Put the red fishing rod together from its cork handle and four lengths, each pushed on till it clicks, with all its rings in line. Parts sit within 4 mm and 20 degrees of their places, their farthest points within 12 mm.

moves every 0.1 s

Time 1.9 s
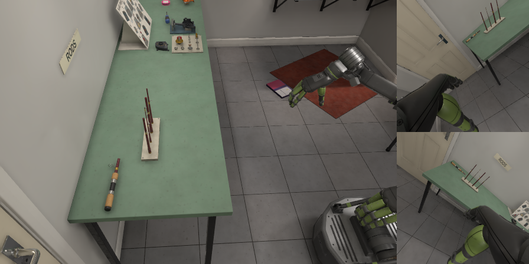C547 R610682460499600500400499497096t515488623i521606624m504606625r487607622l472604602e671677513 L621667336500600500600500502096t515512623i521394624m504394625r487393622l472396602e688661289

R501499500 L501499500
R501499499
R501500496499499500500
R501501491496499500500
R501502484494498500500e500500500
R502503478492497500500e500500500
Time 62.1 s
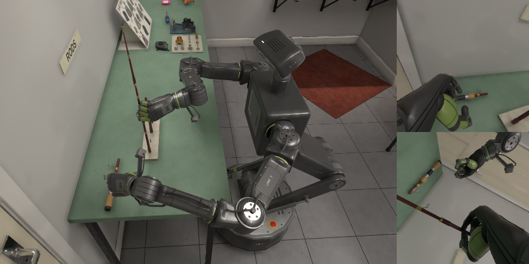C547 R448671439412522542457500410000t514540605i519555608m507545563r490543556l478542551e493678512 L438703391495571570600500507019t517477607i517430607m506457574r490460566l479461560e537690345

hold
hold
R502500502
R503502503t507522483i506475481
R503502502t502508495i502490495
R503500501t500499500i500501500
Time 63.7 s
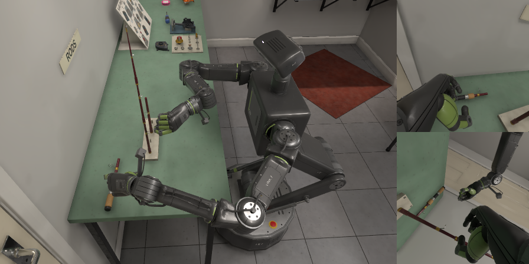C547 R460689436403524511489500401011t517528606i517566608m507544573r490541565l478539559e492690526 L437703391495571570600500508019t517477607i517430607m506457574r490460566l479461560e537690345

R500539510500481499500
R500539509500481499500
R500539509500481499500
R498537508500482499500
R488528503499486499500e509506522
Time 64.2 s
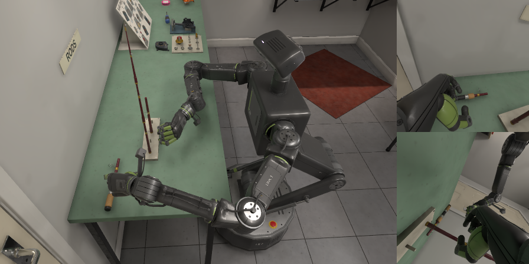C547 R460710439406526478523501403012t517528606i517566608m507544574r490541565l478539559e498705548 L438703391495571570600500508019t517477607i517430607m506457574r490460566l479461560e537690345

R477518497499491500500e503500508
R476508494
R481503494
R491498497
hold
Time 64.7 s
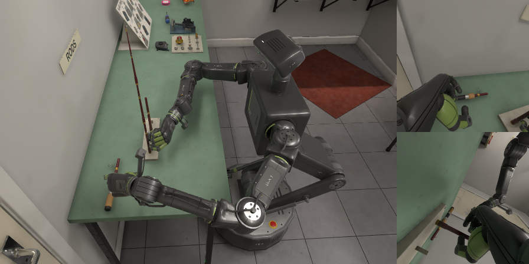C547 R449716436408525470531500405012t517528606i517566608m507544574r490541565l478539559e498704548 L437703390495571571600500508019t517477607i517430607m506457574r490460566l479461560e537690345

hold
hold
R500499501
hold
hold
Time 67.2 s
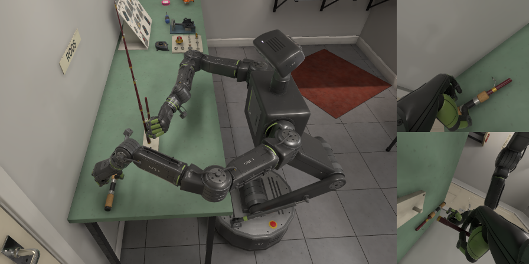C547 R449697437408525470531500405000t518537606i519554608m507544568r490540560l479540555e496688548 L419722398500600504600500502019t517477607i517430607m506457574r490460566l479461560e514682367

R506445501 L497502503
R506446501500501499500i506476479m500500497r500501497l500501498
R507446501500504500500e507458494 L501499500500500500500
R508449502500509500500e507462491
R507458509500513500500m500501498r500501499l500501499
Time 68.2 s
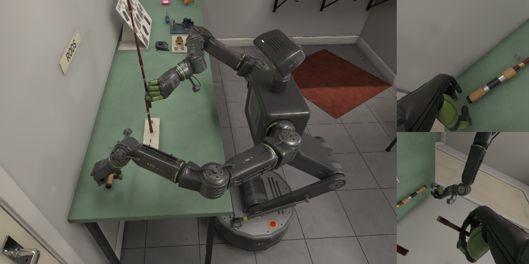C547 R453661451404526508491500400000t518537606i519554608m507545563r490542556l478541551e502658546 L418723399500600500600500501019t517477607i517430607m506457574r490460566l479461560e513682369

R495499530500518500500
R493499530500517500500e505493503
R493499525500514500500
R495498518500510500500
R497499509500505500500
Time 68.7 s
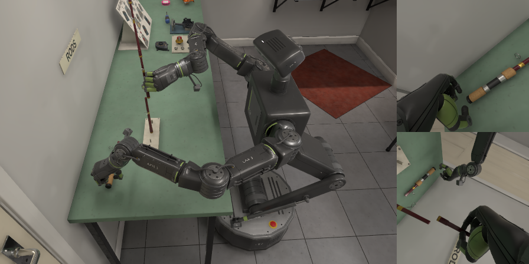C547 R450661466410526534465500406000t518537606i519554608m507545563r489543556l478541551e504655547 L418723399500600500600500501019t517477607i517430607m506457574r490460566l479461560e513682369

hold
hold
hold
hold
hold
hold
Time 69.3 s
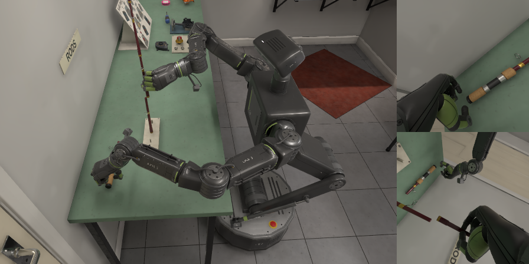C547 R449661466410526535464500407000t518537606i519554608m507545563r489543556l478541551e504655547 L418723399500600500600500501019t517477607i517430607m506457574r490460566l479461560e513682369

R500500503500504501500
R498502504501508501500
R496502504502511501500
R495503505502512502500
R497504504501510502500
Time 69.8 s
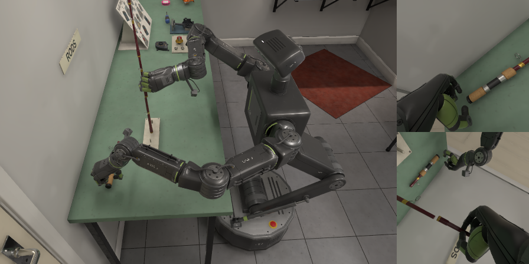C547 R447662469417523550449501414000t518537606i519554608m507545563r489543556l478541551e503654541 L418723399500600500600500501019t517477607i517430607m506457574r490460566l479461560e513682369

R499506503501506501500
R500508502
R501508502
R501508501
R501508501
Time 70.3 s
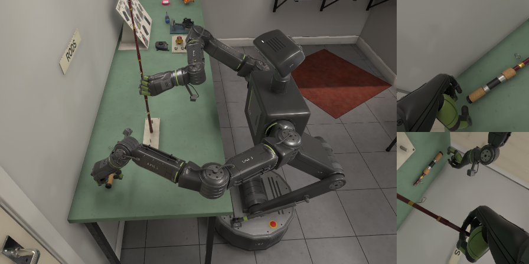C547 R447667469418522553446501416000t518537606i519554608m507545563r489543556l478541551e502655539 L418723399500600500600500501019t517477607i517430607m506457574r490460566l479461560e513682369

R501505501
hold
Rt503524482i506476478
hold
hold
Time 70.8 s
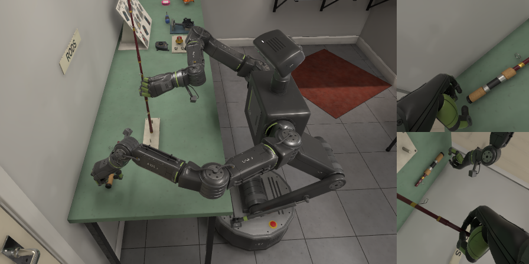C547 R447668469418522553446501416000t518537606i519554608m507545563r489543556l478541551e501656539 L418723399500600500600500501019t517477607i517430607m506457574r490460566l479461560e513682369

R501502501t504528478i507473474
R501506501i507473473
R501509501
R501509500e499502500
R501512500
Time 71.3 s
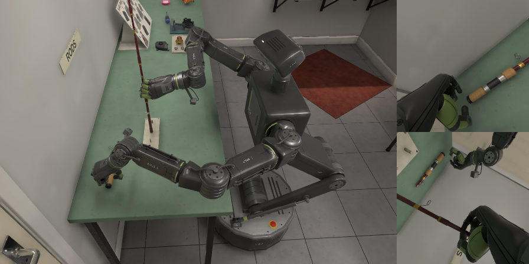C547 R447670469418522553446500416000t516538605i519555608m507545563r489543556l478541551e501657540 L418723399500600500600500501019t517477607i517430607m506457574r490460566l479461560e513682369

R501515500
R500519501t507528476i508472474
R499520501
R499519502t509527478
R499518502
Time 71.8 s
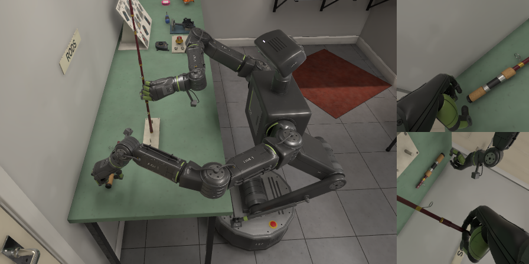C547 R447672469418521553446498416000t512540604i519556608m507545563r489543556l478541551e500658540 L419723399500600500600500501019t517477607i517430607m506457574r490460566l479461560e513682370

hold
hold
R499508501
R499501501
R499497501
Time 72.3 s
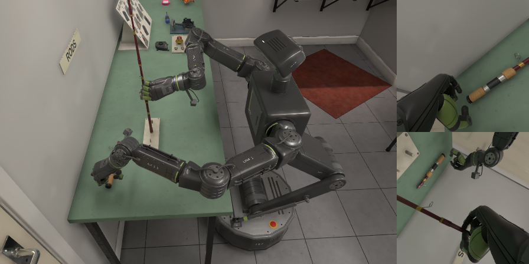C547 R447672469418523553446500416000t512540604i519556608m507545563r489543556l478541551e501658539 L418723399500600500600500501019t517477607i517430607m506457574r490460566l479461560e513682370

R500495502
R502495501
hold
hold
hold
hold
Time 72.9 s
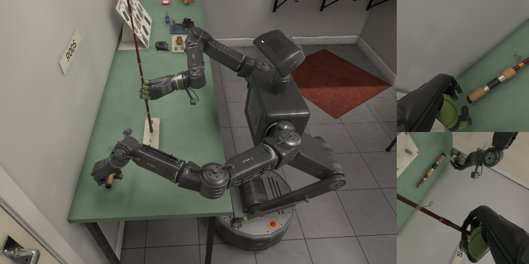C547 R447671469418522553446501416000t513539604i519556608m507545563r489543556l478541551e501657539 L418723399500600500600500501019t517477607i517430607m506457574r490460566l479461560e513682369

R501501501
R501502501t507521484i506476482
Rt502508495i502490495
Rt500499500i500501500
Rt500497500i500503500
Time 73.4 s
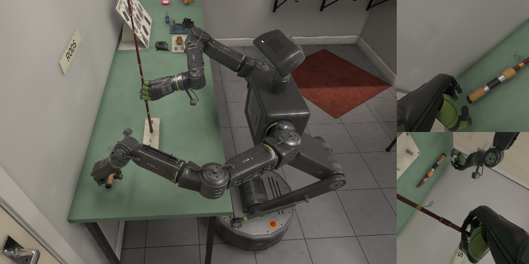C547 R447672469418522553446501416000t513537605i519557608m507545563r489543556l478541551e501658539 L418723399500600500600500501019t517477607i517430607m506457574r490460566l479461560e513682369

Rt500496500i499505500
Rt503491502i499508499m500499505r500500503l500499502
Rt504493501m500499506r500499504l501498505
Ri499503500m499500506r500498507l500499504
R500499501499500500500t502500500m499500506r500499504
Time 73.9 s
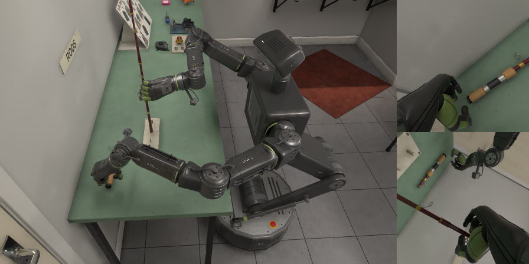C547 R447672469418522553446501416011t517529606i517565608m506544569r490541561l478540555e501658539 L418723399500600500600500501019t517477607i517430607m506457574r490460566l479461560e513682369

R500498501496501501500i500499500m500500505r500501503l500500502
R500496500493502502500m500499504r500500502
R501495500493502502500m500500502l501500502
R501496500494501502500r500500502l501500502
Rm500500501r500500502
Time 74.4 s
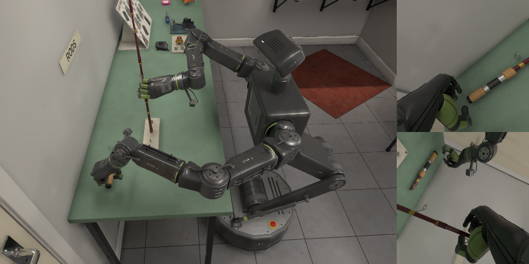C547 R446670469419525552444491418009t517530606i518565607m506544574r490541565l478540558e500659539 L418723399500600500600500501019t517477607i517430607m506457574r490460566l479461560e513682369

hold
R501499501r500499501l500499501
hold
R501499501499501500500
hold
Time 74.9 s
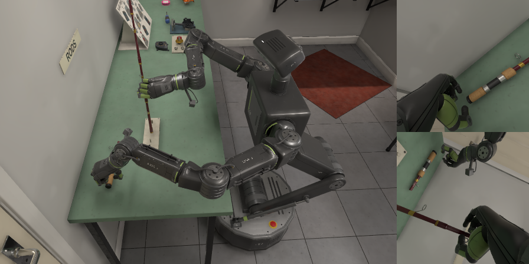C547 R446670469419526553443490418009t517530606i518565607m506543574r490540566l478539559e500659539 L418723399500600500600500501019t517477607i517430607m506457574r490460566l479461560e513682369

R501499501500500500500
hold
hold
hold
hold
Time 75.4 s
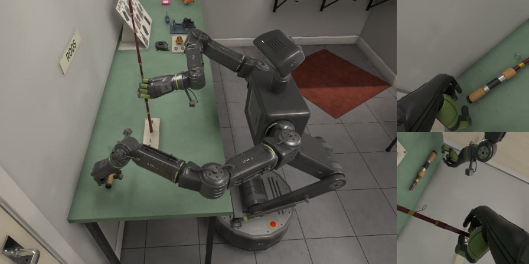C547 R446670469419526553444490418009t517530606i518565607m506543574r490540566l478539559e500659539 L418723399500600500600500501019t517477607i517430607m506457574r490460566l479461560e513682369

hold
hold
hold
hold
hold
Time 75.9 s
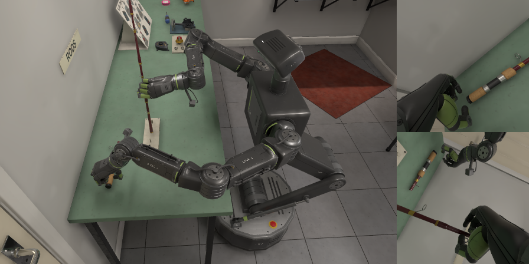C547 R446670469419526553444490418009t517530606i518565607m506543574r490540566l478539559e500659539 L418723399500600500600500501019t517477607i517430607m506457574r490460566l479461560e513682369

R500498502t500503500i500497500 L499500511
R500498503t500505500i500495500 L497503522
L496505529
Ri500495500 L495505530
Ri500495500 L495505530
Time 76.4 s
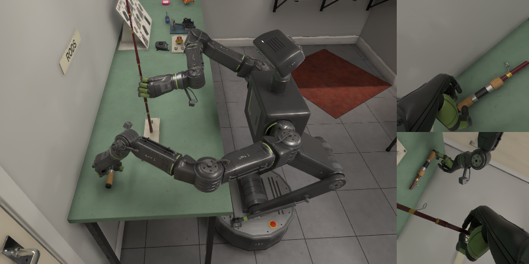C547 R446670469419526553443490418001t517535606i518559608m506543574r490540566l478539559e500659540 L416725411500600500600500501019t517477607i517430607m506457574r490460566l479461560e509683376

R501499500t500501500i500495500 L495505530
Rt501497500i501495500 L496506528
Rt501502498i501496497 L497508525e491501519
Rt502514492i503487491m500500497r500500498l501501498 L498512516
R501498501t503525484i504481484r500500497 L500514507
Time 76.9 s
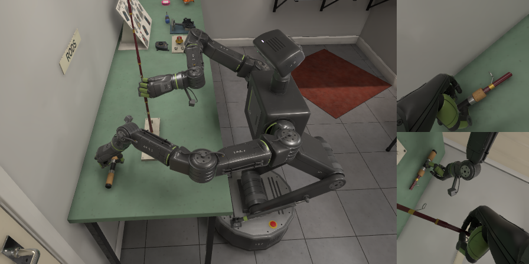C547 R446670470419526553444490418000t518535605i519554607m506543573r490540565l479539558e500659540 L414731423500600500600500501019t517477607i517430607m506457574r490460566l479461560e505684385

R501490500t504526483i505479483m500500497l501501497e503494501 L501515501
R501480500t504526482i506477482m500500497r500500497e505489501 L501512500
R501477500m500500497r500500497l501500498 L501506499
R501480500499500501500i506476480m500500497l500500498
R501488500t504525481m500500497r500500497l500500498
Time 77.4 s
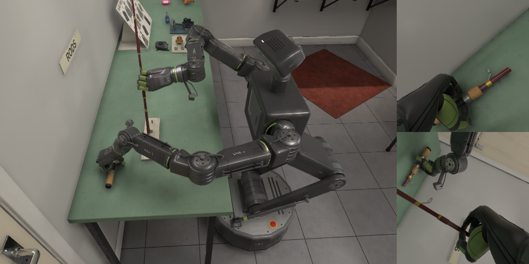C547 R446661469419526553444490418000t519537605i519554608m506543568r490540561l479540555e502655539 L414735423500600500600500501019t517477607i517430607m506457574r490460566l479461560e505687385

R501495501
Rm500500497r500501497l500501498
hold
hold
Rm500501498r500501498l500501498
hold
